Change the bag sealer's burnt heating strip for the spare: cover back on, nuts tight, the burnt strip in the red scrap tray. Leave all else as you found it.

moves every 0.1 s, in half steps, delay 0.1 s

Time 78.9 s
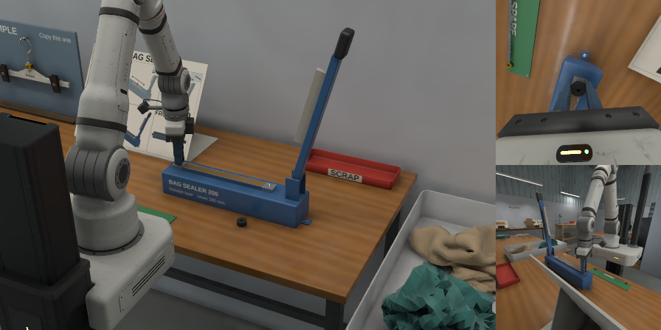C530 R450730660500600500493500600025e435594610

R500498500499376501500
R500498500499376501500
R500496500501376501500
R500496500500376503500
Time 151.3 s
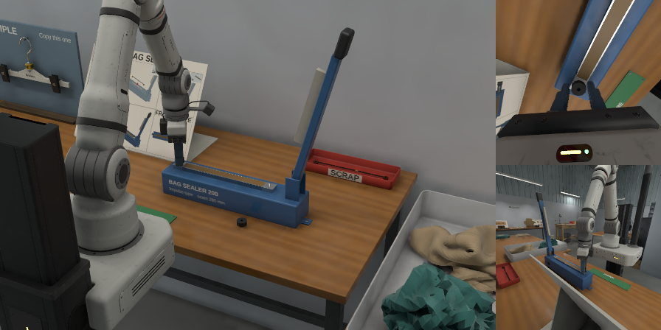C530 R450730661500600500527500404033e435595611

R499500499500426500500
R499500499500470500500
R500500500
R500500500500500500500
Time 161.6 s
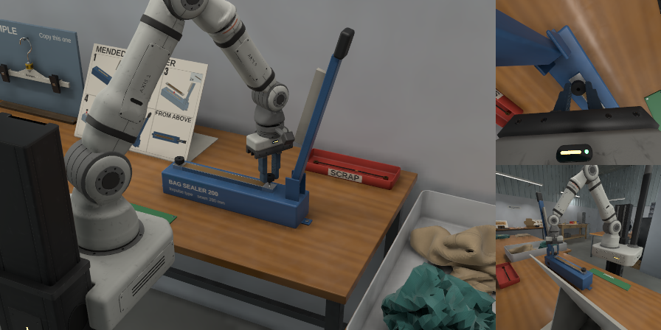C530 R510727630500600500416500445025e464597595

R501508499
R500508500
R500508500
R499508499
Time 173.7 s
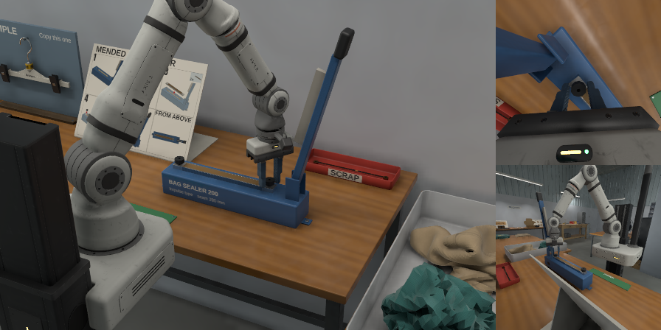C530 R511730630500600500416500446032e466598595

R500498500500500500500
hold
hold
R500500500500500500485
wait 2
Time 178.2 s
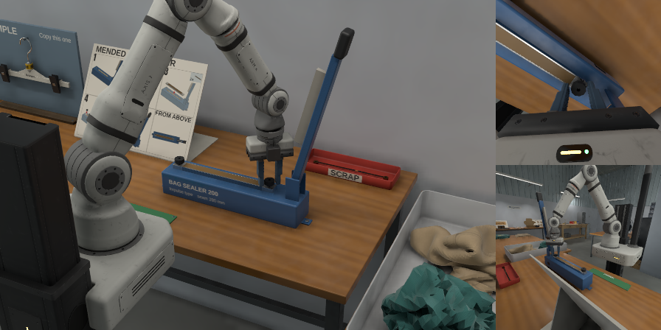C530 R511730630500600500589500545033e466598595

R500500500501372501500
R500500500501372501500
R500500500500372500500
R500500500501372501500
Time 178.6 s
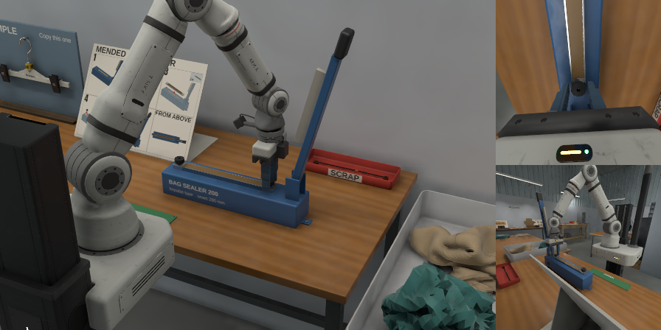C530 R511730630500600500521500598033e466598595

R500498500501370501500
R500500500501370501500
R500500500500372500500
R499500499500372500500
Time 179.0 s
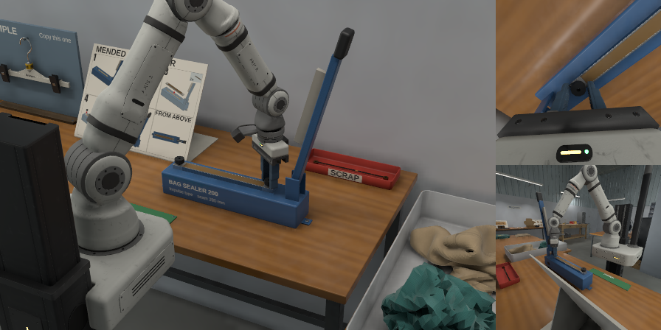C530 R511730630500600500437500578033e466598595

R500498500500372500500
R500498500501372501500
R500500500500372503500
R500500500500370503500
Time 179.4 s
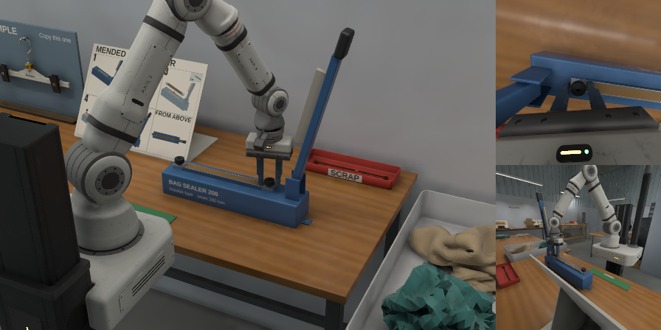C530 R511730630500600500400500500033e466598595

R500500500500378500500
R500500500501420499500
hold
hold
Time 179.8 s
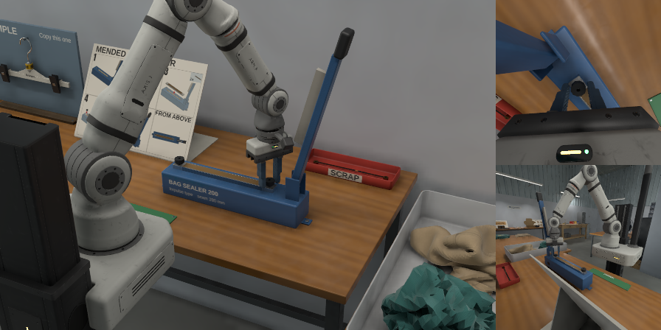C530 R511730630500600500416500445033e466598595

hold
R500498500500500500484
hold
hold
hold
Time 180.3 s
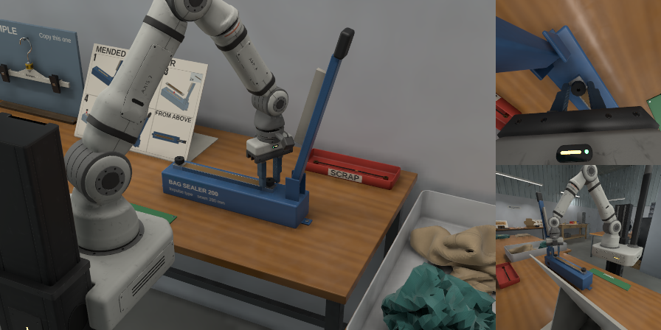C530 R511730630500600500416500445025e466598595

hold
hold
R500500500499526501500
R500500500499574501490
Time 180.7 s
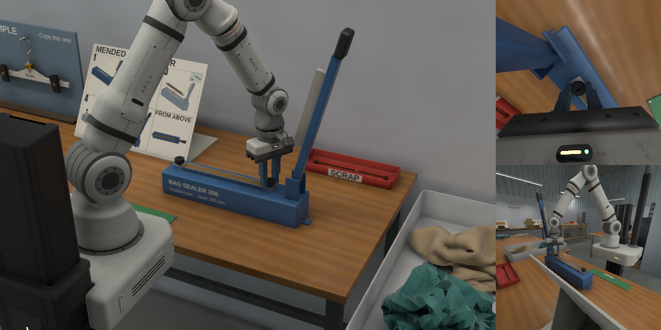C530 R511730630500600500414500450024e466598595

R500500500500612500500
R500500500499626499500
R500500500499628499500
R500500500499630499500
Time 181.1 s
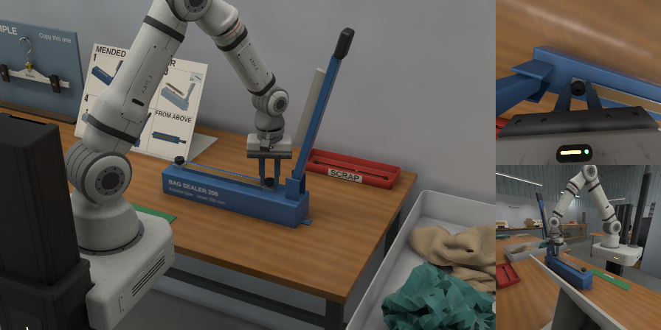C530 R511730630500600500404500529024e466598595

R500500500499630499500
R500500500499628499500
R500500500499628499500
R500500500499630499500
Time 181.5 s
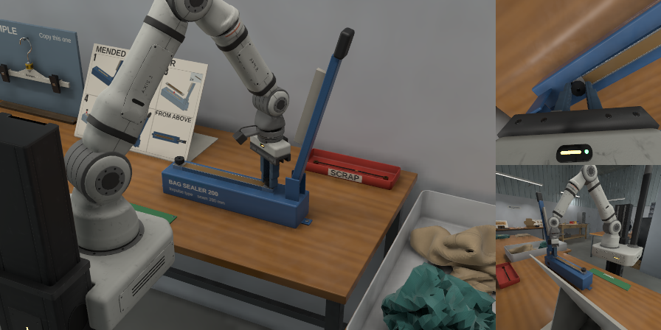C530 R511730630500600501463499593024e466598595

R500500500497630497500
R500500500496628499500
R500500500496628499500
R500500500497628500500
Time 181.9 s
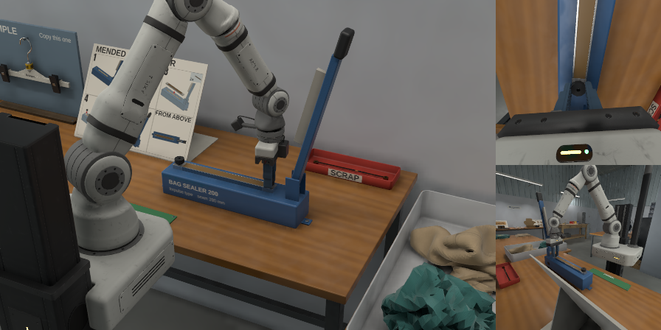C530 R511730630500600501549500587024e466598595

R500500500497628500500
R500500500497628500500
R500500500496630499500
R500500500496630499500
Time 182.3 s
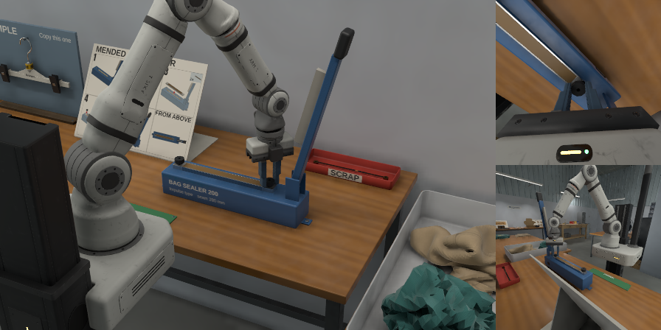C530 R511730630500600501599500516024e466598595

R500500500497628500500
R500500500499628499500
R500498500499602499500
R500498500500556500500
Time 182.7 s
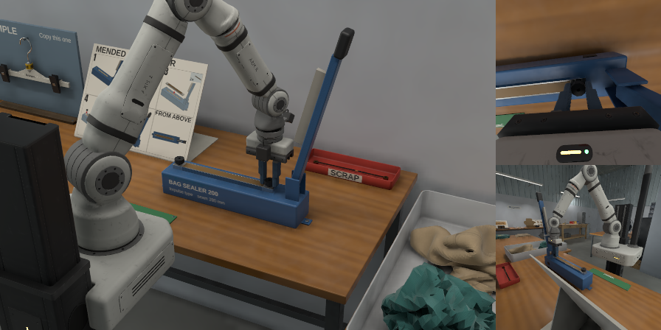C530 R511730630500600500582500443024e466598595

hold
hold
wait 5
R500496500500498500510
R500496500500490500509
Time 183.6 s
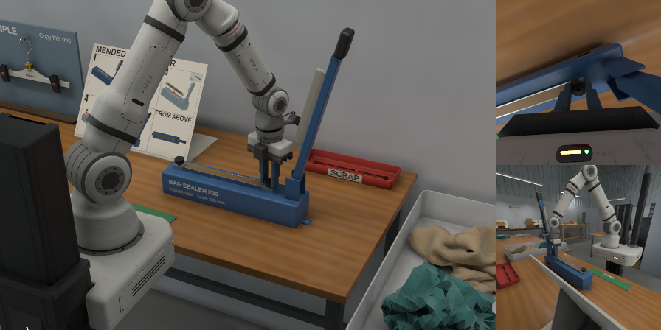C530 R511730630500600500573500432024e466598595

R500496500500450500500
R500498500499406501500
R500500500500380503500
R500502500501372501500
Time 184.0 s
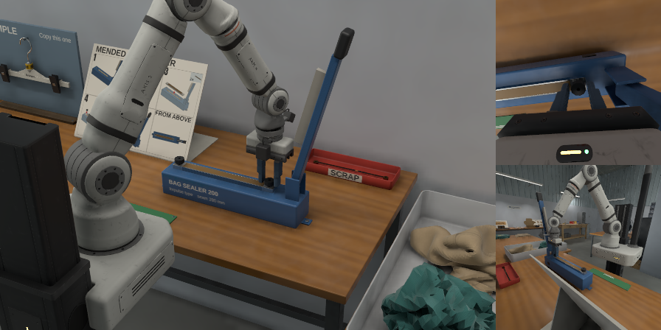C530 R511730630500600500595500469033e466598595

R500500497501372501500
R499500499501372501500
R500500500501372501500
R500500500501370501500
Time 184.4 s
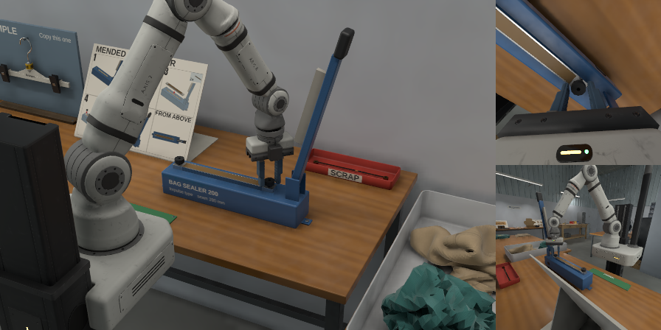C530 R511730630500600500584500554033e466598595

R500500500501370501500
R500498500501372501500
R500500500501372501500
R500500500500372500500
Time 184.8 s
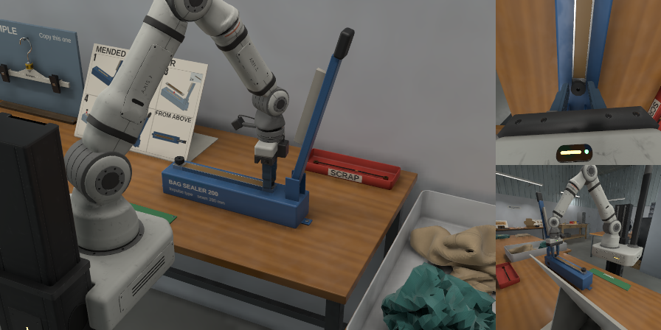C530 R511730630500600500510500599033e466598595

R500500500500372500500
R500500500501372501500
R499498499500370503500
R499500499501370501500
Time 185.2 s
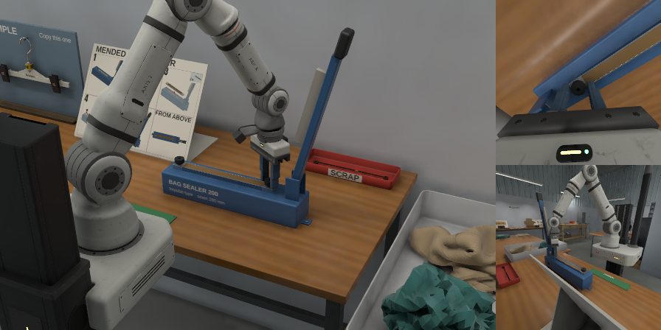C530 R511730630500600500429500570033e466598595

R500500500501372501500
R501500499501372501500
R501498499500372500500
R500500500500380500500
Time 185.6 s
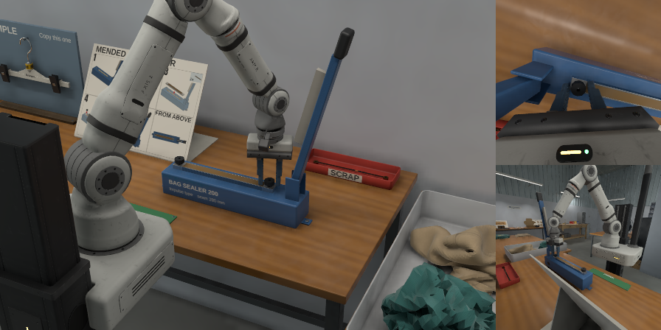C530 R511730630499600500400499500033e466598595

R499500501500420500500
hold
R500498500500494500500
hold
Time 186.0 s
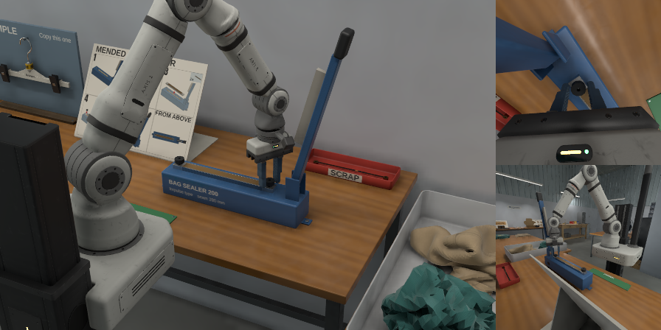C530 R511730630500600500416500445033e466598595

hold
R500500500500500500484
hold
hold
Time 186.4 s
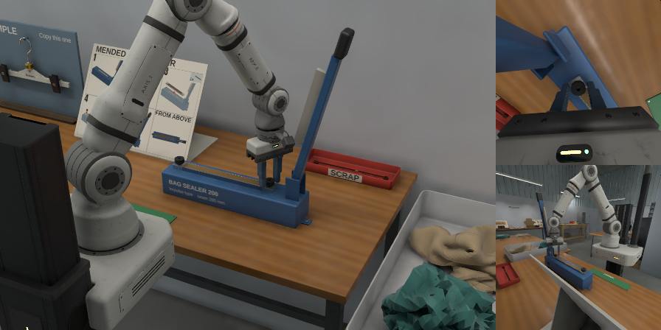C530 R511730630500600500417500445030e466598595

hold
R500500500500528500500
R500500500500574500500
R500500500500612500500
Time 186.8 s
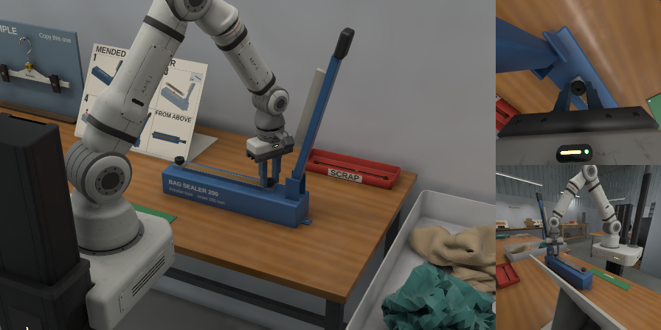C530 R511730630500600500410500456026e466598595

R500500500499626499500
R500500500499630499500
R500500500499630499500
R500500500499628499500
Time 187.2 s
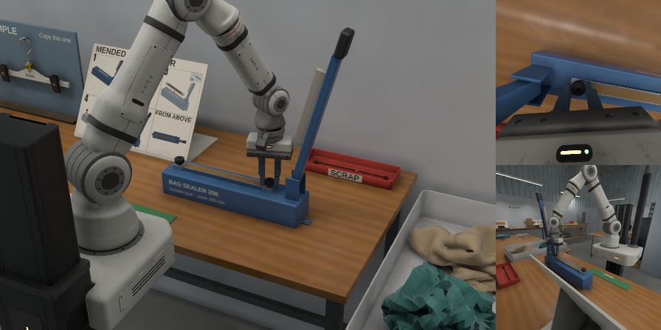C530 R511730630499600500408499540026e466598595

R500500500497628497500
R500500500497628497500
R500500500499628499500
R500500500499628499500
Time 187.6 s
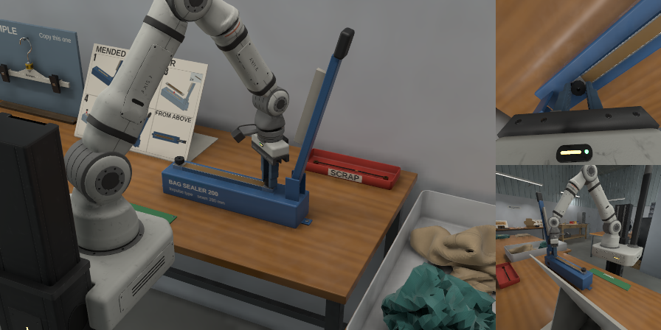C530 R511730630500600500473500596026e466598595

R501500499499630499500
R501500499499630499500
R501500499497630500500
R501500499497628500500
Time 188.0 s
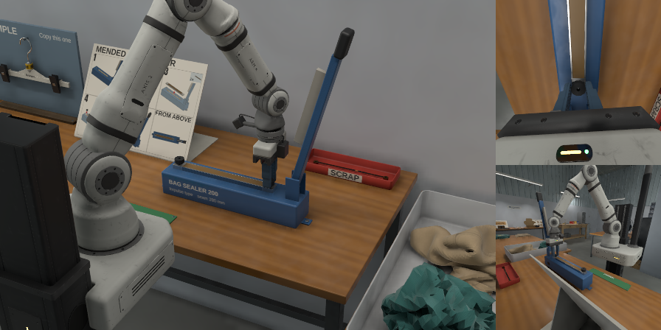C530 R511730630500600501559499581026e466598595

R501500499497628500500
R501500499499628499500
R501500499499630499500
R501500499499630499500
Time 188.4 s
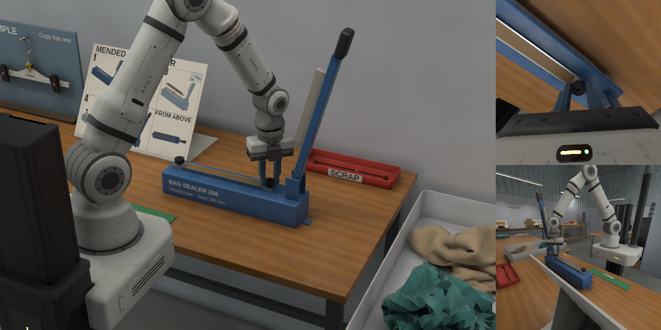C530 R511730630500600501600500505025e466598595

R501500499499628499500
R501500499499602499500
R500500500497554500500
hold
